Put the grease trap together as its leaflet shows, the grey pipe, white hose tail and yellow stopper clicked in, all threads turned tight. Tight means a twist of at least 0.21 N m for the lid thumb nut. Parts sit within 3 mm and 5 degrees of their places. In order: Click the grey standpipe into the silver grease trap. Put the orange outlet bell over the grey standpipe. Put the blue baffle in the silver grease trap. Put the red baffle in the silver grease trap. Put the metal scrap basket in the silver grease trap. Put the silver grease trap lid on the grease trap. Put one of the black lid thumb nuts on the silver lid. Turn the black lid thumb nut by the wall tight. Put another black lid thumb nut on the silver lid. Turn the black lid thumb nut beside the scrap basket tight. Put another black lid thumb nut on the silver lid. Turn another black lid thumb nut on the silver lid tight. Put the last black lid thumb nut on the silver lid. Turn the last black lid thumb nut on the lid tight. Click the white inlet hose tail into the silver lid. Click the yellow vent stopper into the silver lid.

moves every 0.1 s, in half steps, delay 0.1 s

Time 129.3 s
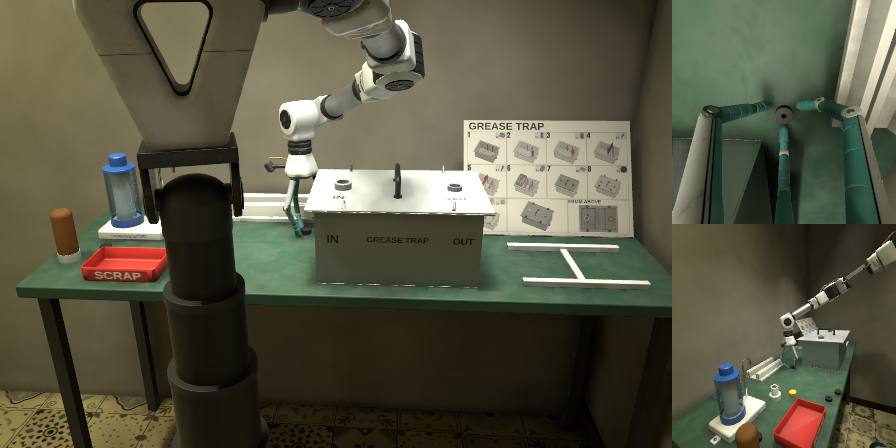C522 R477647598503600494558503582043t500472699i524514699m476514700e527534542

Rt500511500i490494500m511494500
Rt500510500i490494500m509495500
Rt500503499i496497499m506497498
Rt500508496i489493495m512493494
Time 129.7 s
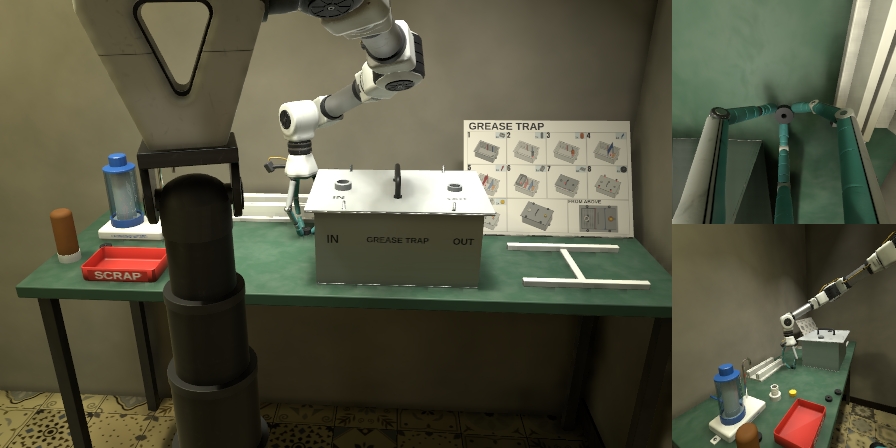C522 R477647598503600494558503582025t500482700i517510700m484509700e527534542

Rt500514494i481489492m520488491
Rt500515495i480490492
R499496498
Ri480489492m519490493
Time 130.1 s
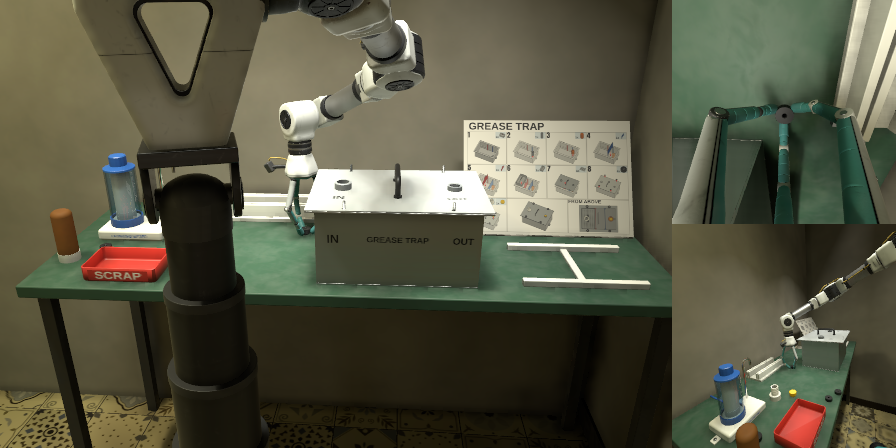C522 R477647598504600494558503582022t500483698i516509699m485508699e527534542

Rt500513496
Rm519491493
hold
hold
